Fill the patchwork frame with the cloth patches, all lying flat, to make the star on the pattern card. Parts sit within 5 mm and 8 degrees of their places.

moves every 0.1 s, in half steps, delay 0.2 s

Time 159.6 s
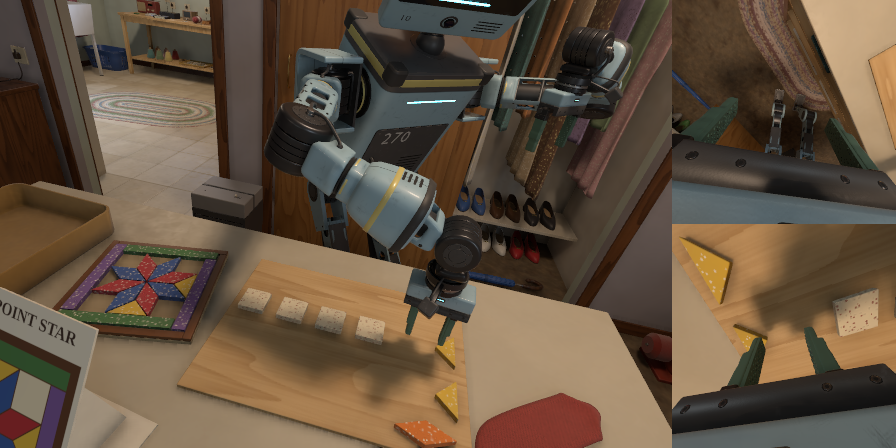C532 R558635373500600503404499530051e488555400 L629567462500600500415500447110e679543511

R528512498498494498500
R512506499
hold
R500500500500500500500
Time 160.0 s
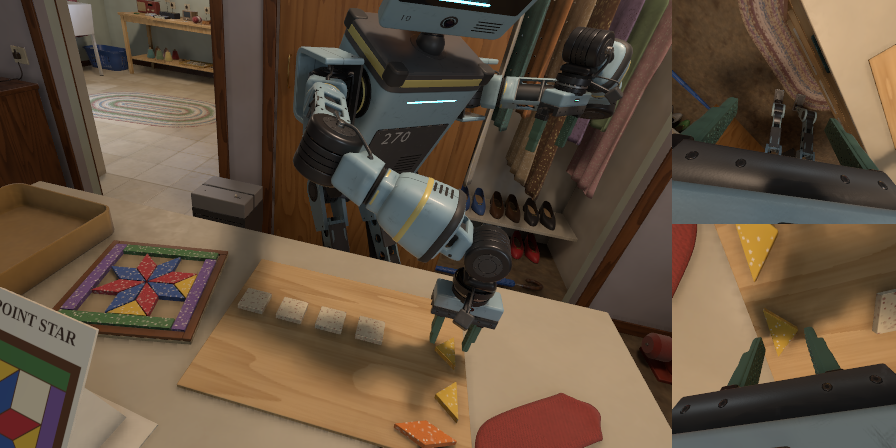C532 R568637372500600503402499522051e501558400 L629567462500600500415500447110e679543511

hold
R498502500
R496514500498500500500
R494526500496498500497
R496524500
R498512498498500500497
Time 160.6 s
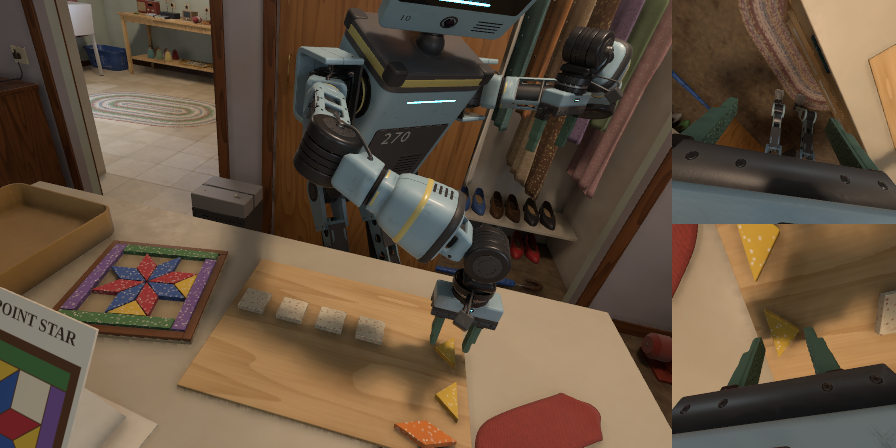C532 R568638372500600502402499522051e501559400 L629567462500600500415500447110e679543511

hold
hold
R500500500500500500497
hold
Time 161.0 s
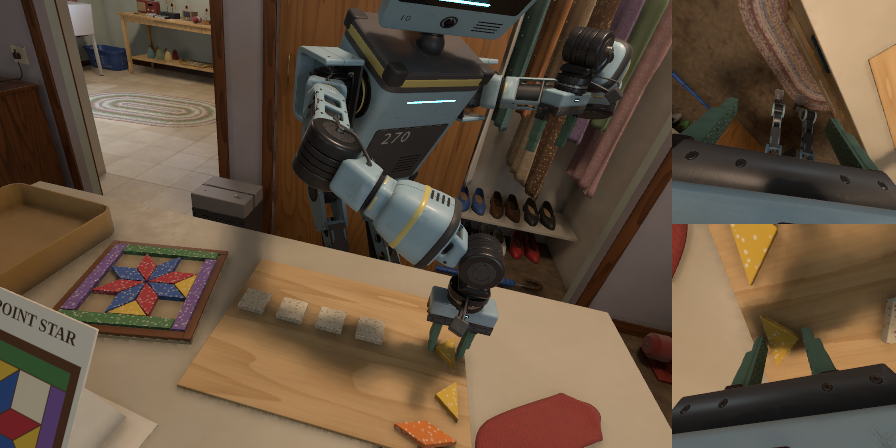C532 R567642372500600500402500521045e500560400 L629567462500600500415500447110e679543511

R500500500500500500497
hold
R500500500500500500497
hold
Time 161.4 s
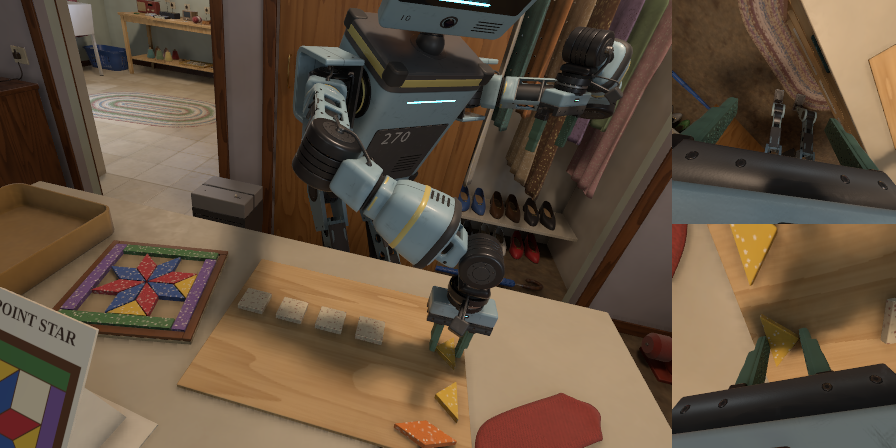C532 R567642372500600500402500521039e500560400 L629567462500600500415500447110e679543511

R500500500
R500500500500500500497
hold
hold
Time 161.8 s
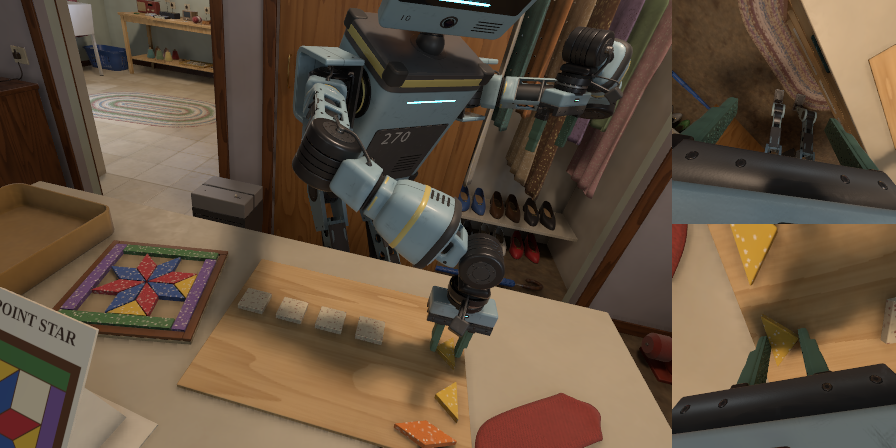C532 R567642372500600500402500521036e500560400 L629567462500600500415500447110e679543511

hold
R500482500
R496466502500498500497
R477464508500492500509
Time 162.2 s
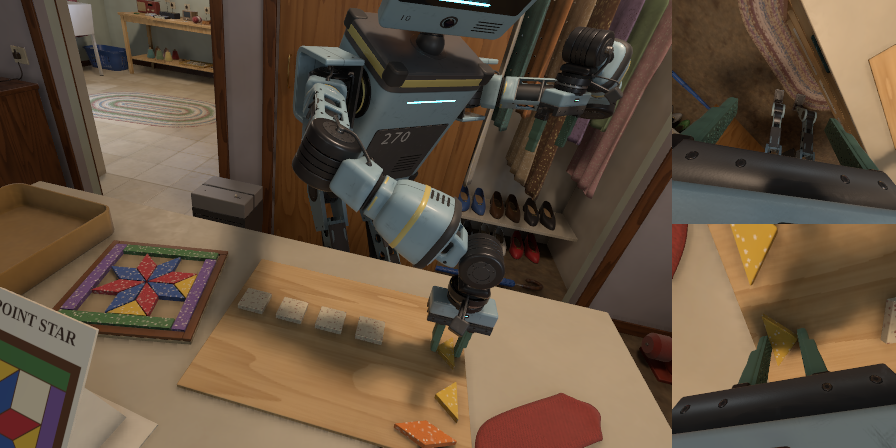C532 R567642372500600500402500521034e500560400 L629567462500600500415500447110e679543511

R451474516502484500497
R422478524502474500496e417474506
R402480529500468500509
R389488536500464500497
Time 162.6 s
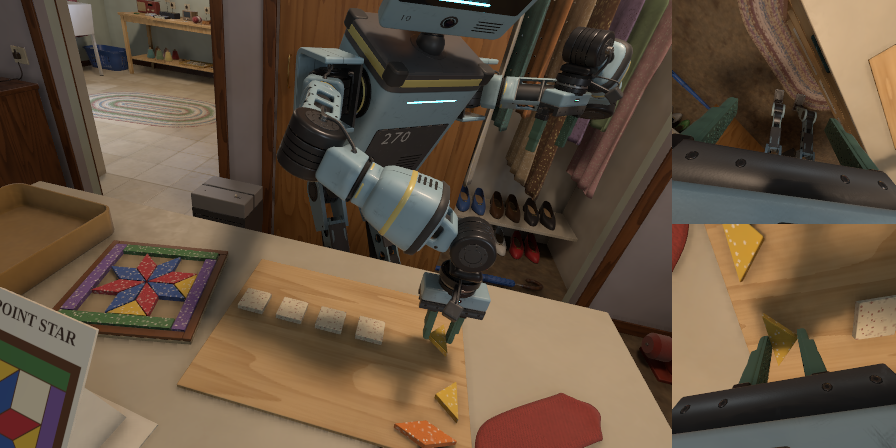C532 R560635374500600501401500513032e494557400 L629567462500600500415500447110e679543511

R385496537500460500500
R381500537500460500500
R387500533502462502497
R430500521502478502500
